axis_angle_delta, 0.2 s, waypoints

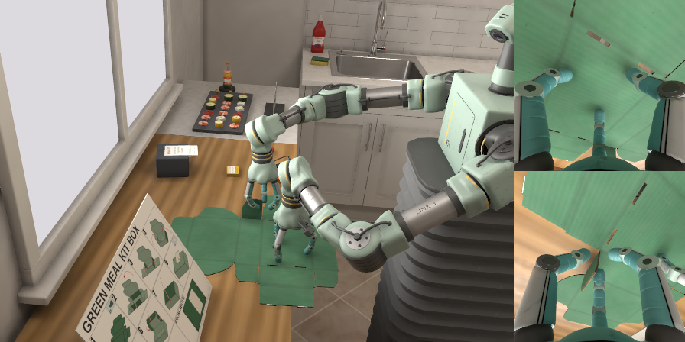R 574 -105 937, -8 0 -100, -4 100 0, 31, tips 0 -23 146, 20 12 147, -20 11 147. L 494 57 898, 0 1 -100, 48 88 1, 85, tips 0 50 147, 44 -26 146, -43 -25 146. Base. Camera 535 1204 1765, 4 -88 -48, -100 -8 5

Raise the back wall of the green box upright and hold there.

right position: 2.9 0.1 -0.1; rotation: -0.75 -0.54 -0.39 0.2; gripper: 3.1; thumb: 0.0 -0.1 0.0; index: 0.0 0.0 0.0; middle: 0.0 0.0 0.0
left position: -0.1 0.2 -2.3; rotation: 0.97 0.09 0.22 2.7; gripper: 9.4; thumb: 0.0 0.1 0.0; index: -0.9 0.0 0.2; middle: -1.9 -0.9 0.1
base: 0.0 0.0 0.0
